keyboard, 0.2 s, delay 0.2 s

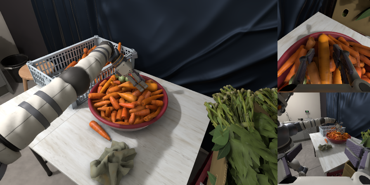R 148 332 1, -59 10 80, 81 4 59, 120. L 39 494 647, 71 70 -9, 1 -14 -99, 56. Camera 619, 3 65 76, 100 -5 0

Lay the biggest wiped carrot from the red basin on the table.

L> x1
